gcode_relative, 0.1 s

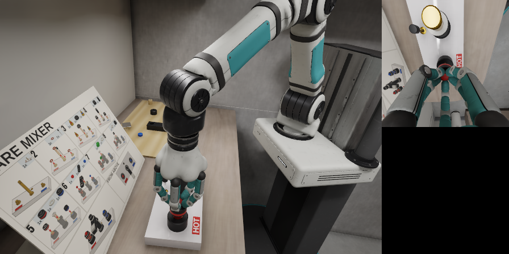R 521 295 115, 0 0 -100, -28 96 0, 16, tips 0 -16 147, 14 -5 147, 9 12 148, -10 14 147, -17 -6 147. Base. Camera 577 654 501, -17 -86 -48, -99 15 7

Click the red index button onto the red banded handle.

G91 G1 X-0.2 Y0.1 Z-1.3 A0.0 B0.0 C0.0 S0.0
M100 (thumb) 0.0 4.0 -2.9
M100 (index) -5.8 2.1 -4.8
M100 (middle) -3.5 -4.7 -4.3
M100 (ring) 3.0 -4.5 -4.1
M100 (little) 6.1 1.7 -4.6
